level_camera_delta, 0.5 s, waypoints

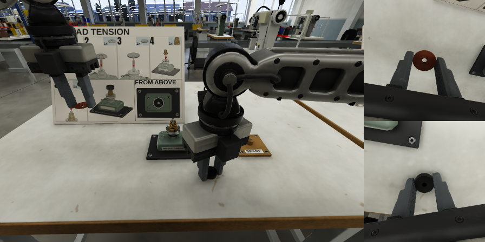R 60 263 207, 0 100 0, 92 0 40, 27. L -235 158 319, 0 100 0, 100 0 2, 34. Base. Head 11 33. Camera 279, 0 55 83, 100 0 0

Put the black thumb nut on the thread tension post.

R482425519500500500490 L500500500500500500495 B500500500
